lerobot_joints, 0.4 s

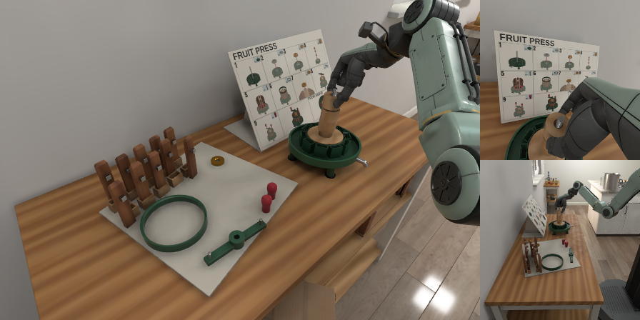R joints 49 25 95 22 -84 2, 580 -392 205, 22 27 -94, 78 -63 0, 27, tips 19 24 148, 19 86 150, 8 54 76, -13 52 67. Torso joints 696. Base. Camera 231 245 518, 60 -51 -61, -66 -75 -1
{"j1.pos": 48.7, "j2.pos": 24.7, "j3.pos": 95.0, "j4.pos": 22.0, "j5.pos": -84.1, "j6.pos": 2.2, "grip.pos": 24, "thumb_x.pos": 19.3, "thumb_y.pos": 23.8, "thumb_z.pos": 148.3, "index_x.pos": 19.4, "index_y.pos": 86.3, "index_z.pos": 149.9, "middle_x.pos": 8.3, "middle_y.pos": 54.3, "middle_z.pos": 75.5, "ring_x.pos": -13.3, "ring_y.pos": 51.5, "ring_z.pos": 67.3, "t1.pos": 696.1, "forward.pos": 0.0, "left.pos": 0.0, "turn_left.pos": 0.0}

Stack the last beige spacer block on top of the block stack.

{"j1.pos": 48.6, "j2.pos": 24.5, "j3.pos": 94.6, "j4.pos": 22.0, "j5.pos": -83.3, "j6.pos": 1.9, "grip.pos": 11, "thumb_x.pos": 20.3, "thumb_y.pos": 41.1, "thumb_z.pos": 144.9, "index_x.pos": 21.8, "index_y.pos": 69.2, "index_z.pos": 146.3, "middle_x.pos": 8.4, "middle_y.pos": 53.5, "middle_z.pos": 76.1, "ring_x.pos": -13.3, "ring_y.pos": 50.7, "ring_z.pos": 67.8, "t1.pos": 696.1, "forward.pos": -0.1, "left.pos": 0.0, "turn_left.pos": 0.0}
